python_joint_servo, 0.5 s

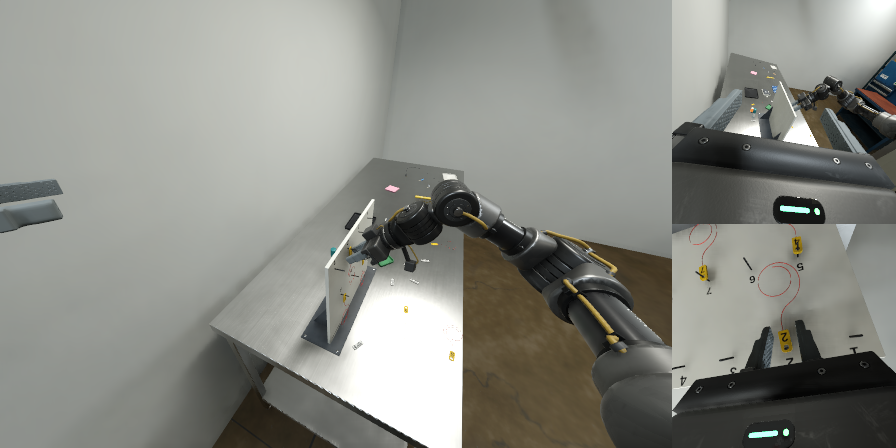R joints 70 39 -56 109 -71 -13 92, 584 -130 303, 38 57 -72, -83 55 -1, 32. L joints 37 75 19 138 -52 17 -56, 414 289 606, 62 -77 -12, -77 -63 11, 110. Torso joints 870. Base. Camera 137 -13 733, 81 -12 -58, -15 -99 0
right.servo_j([1.223, 0.681, -0.972, 1.904, -1.238, -0.229, 1.607])
right.gripper.move(0.032)
left.servo_j([0.648, 1.316, 0.328, 2.406, -0.903, 0.288, -0.981])
left.gripper.move(0.110)
torso.move(0.870)
base.move(0.000, 0.000, 0.000)

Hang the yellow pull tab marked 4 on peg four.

right.servo_j([1.217, 0.719, -0.959, 1.941, -1.243, -0.212, 1.618])
left.servo_j([0.651, 1.318, 0.325, 2.409, -0.901, 0.287, -0.978])
